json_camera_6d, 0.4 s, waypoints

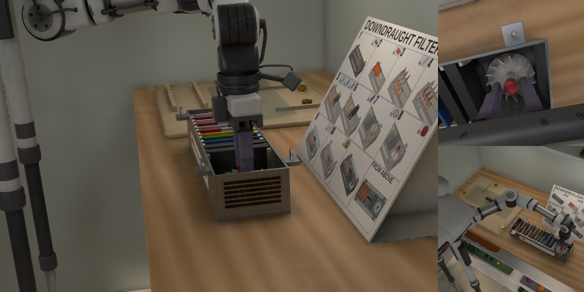R 42 28 1080, 7 95 30, 15 29 -95, 32. Base. Camera 1232, -6 -95 -30
{"arm": {"position": [0.042, 0.028, 1.080], "rotation": [0.986, -0.113, 0.123, 0.151, 0.287, -0.946], "gripper": 0.032}, "base": [0.000, 0.000, 0.000]}

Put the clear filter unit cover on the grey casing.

{"arm": {"position": [0.041, 0.017, 1.077], "rotation": [0.986, -0.112, 0.124, 0.151, 0.289, -0.945], "gripper": 0.032}, "base": [0.000, 0.000, 0.000]}
